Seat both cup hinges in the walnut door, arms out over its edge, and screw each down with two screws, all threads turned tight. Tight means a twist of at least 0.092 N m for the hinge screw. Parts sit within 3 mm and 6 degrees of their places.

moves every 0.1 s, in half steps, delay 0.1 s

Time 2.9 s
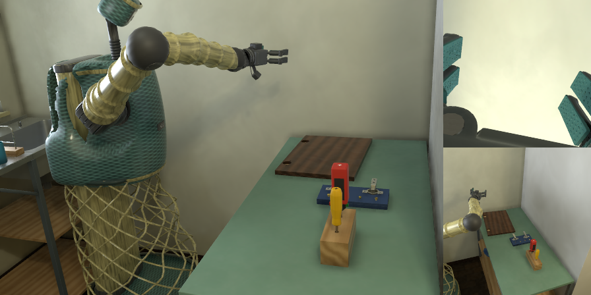C519 R548564713571506570431490572112e449533571

hold
B505500504
B518500513
B533501525
R513506501 B544501534
B548502535
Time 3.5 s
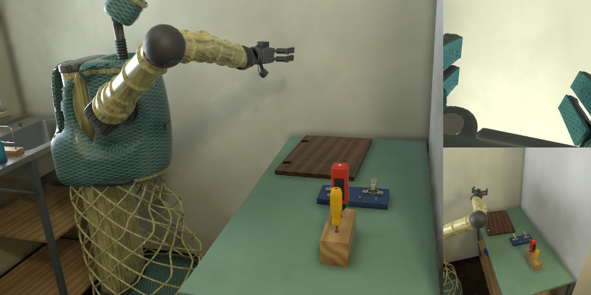C519 R557564718568506573427490568112e461533572

B543501532
B532501523
B516500511
R492496500
hold
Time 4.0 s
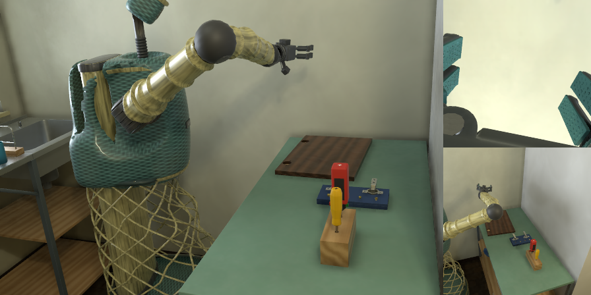C519 R573564729561506579422490562112e494533575

hold
hold
hold
hold
hold
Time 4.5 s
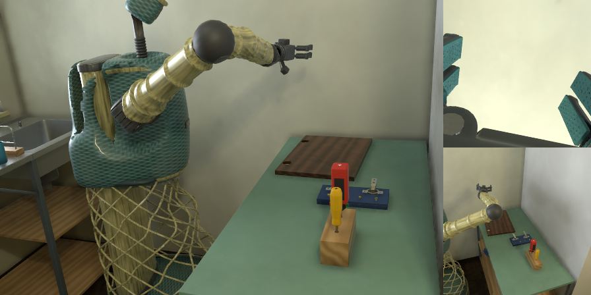C519 R573564729561506579422490562112e494533575

hold
R504508479503506506500
R507518453506512514500
R512530426510522524500
R516542408514532531485
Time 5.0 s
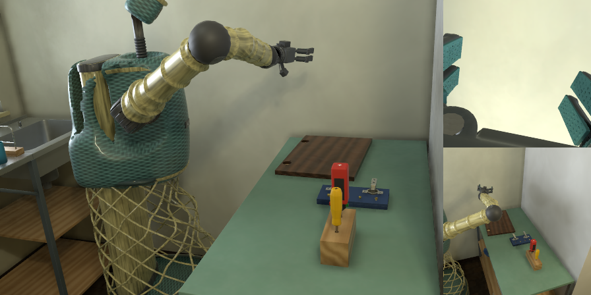C519 R574566722566508575427483566112e491533573

R517550404517540537500e452472480
R517552404517546542470e453458496
R516552411517550542500e462452507
R513552417517550542480
R514550421514552542500
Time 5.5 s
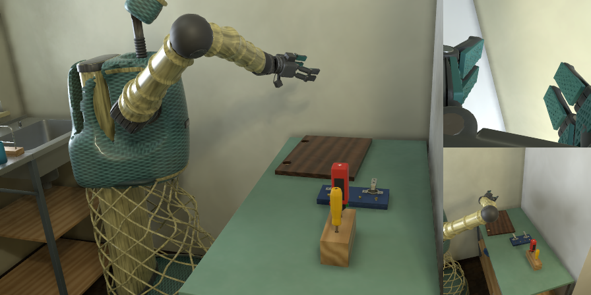C519 R579581695585528545474448582069e478526568

R513550422513554541480
R512548426511554540500
R512550429510554538492
R512550429510556538500
R510552431510558538500
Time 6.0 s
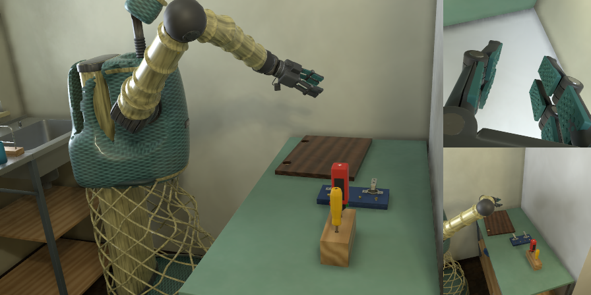C519 R581594676584552512527440575045e476517574

R509552432507558538500
R510554431506558537500
R509556432506556537500
R509558432506558537500
R507560431504558535500
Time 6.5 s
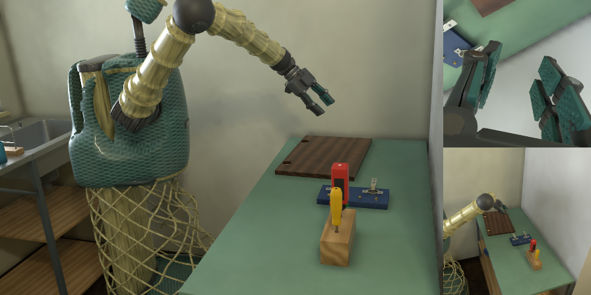C519 R584610655555580476581455538045e484514585

R509564429503558534500
R509572429503558534500
R510576428501556535500
R509586426501554535500
R509592429503552531500
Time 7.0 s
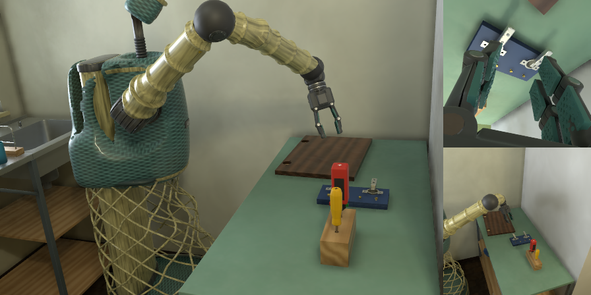C519 R586629636510592461598485489045e498524589

R506596441501544527500
R504590453501532521500
R502570473500518511500
R500546489
R499522499
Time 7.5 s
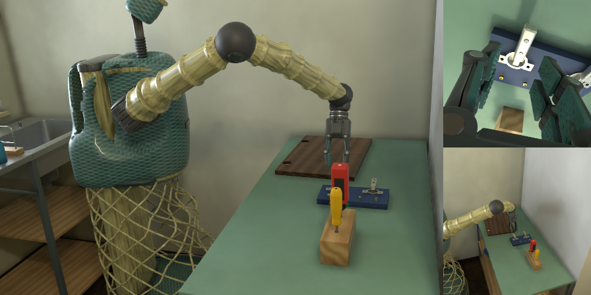C519 R587650625485592463593501464045e509538590

R500508500500500500500
R501500501
hold
hold
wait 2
R500498500
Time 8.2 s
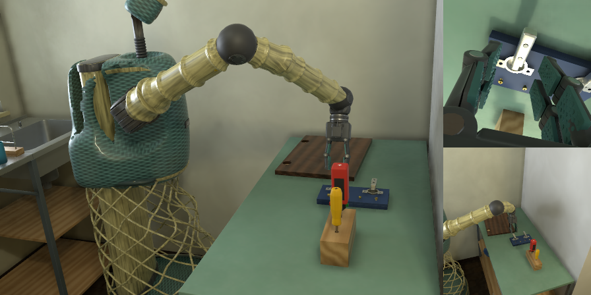C519 R587651625485592463593501464045e509538590

hold
R500498503
hold
hold
R501510496499502499489
R503522494
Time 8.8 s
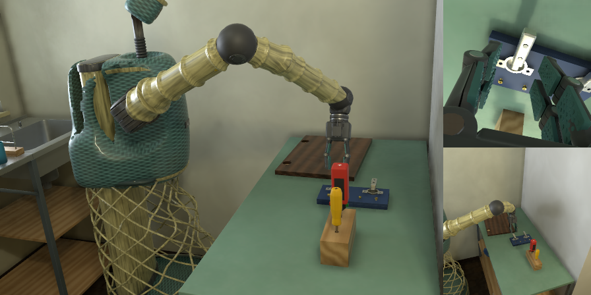C519 R588651626485592463593500464045e510538590

R503528494500502500500
R503528497
R500530500
R499532501
R500526500
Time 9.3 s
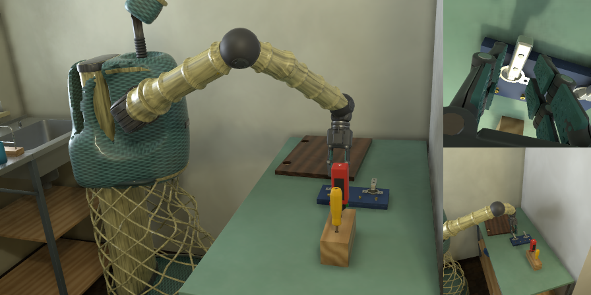C519 R588658624485592463593500462034e512542591

R500518500
R499510501
R499506501
hold
R500500500500500500466
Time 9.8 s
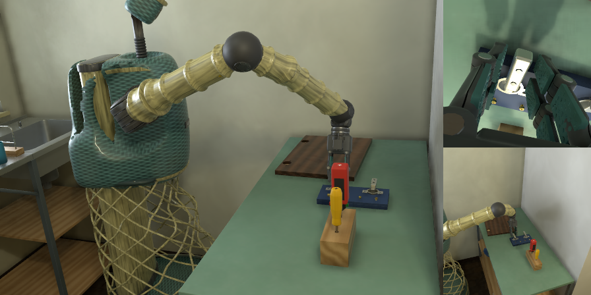C519 R588663624485592463593500462034e513544591

hold
hold
hold
hold
hold
R500486500
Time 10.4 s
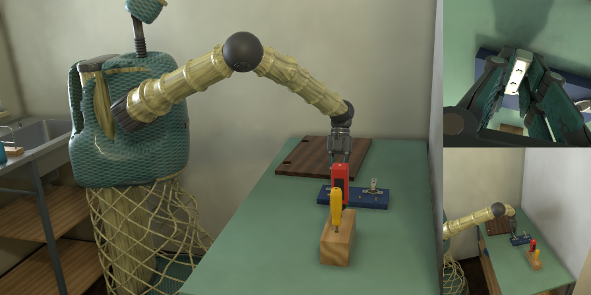C519 R588663624485592463593500462016e513544591

R499468501
R491452511503492500500
R480444525506482500500e472470483
R460444551508466500500e463464480
R439450575510452501500e460460480
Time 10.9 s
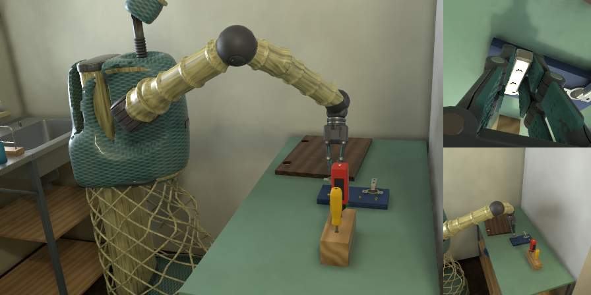C519 R585653628489593465596501471016e509539589

R428462589510440501500
R423472593511432500500
R425486592508428500500
R426492590506428497500
R426498590501428496500
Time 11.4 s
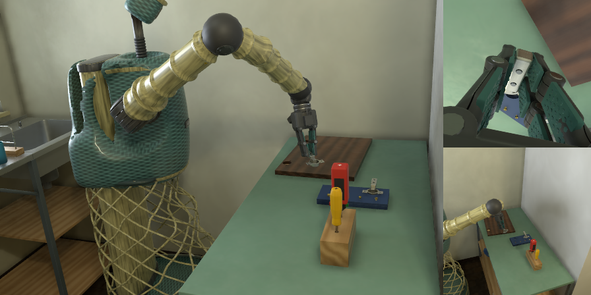C519 R566645651509595471595500530016e500530585

R423502593499426496500
R422510595497428494500e510490527
R423518596494434494500e522492540
R426530590493444493500
R435540579493454493500
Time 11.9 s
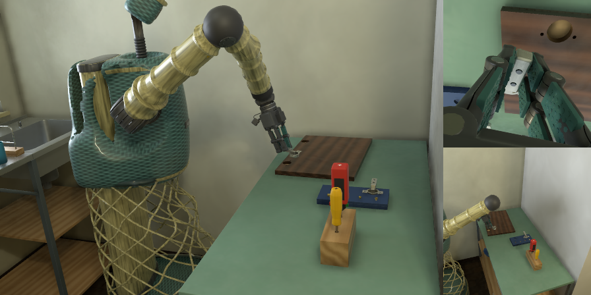C519 R544649678532593481554499584016e503525595

R456542552494472497500
R479538527497488500500
R493524510
R497508503
hold
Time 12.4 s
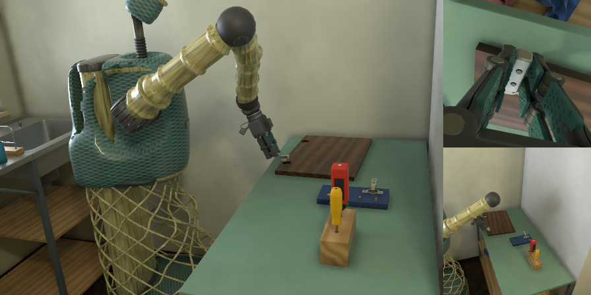C519 R538657686536592483542500591016e510527604

R499498501501500499500
R500500500
hold
hold
hold
R507502510
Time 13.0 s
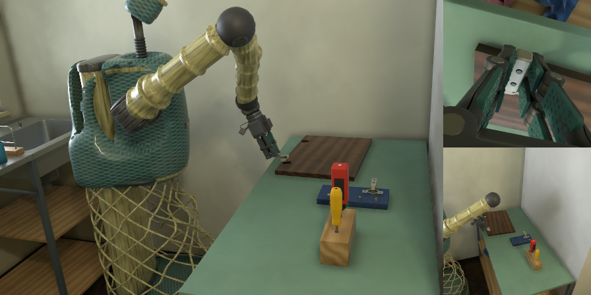C519 R538657686536592484542500591016e510527603

R511506517
R511506520499502501500
R510506518
R508506514
R508506511
